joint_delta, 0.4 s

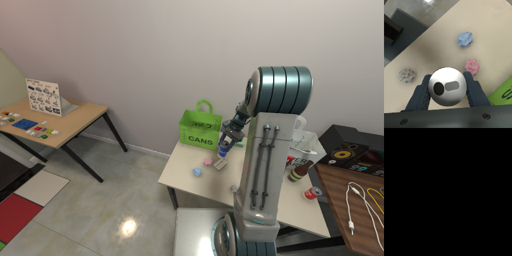R joints 0 23 -13 114 22 65 27, 447 -15 967, -25 32 -91, 80 60 -1, 45. Torso joints 513. Base. Head 1 44. Camera 5 151 1528, 72 1 -69, 2 -100 0

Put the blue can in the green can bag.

R491556491311544596649496 B500500500
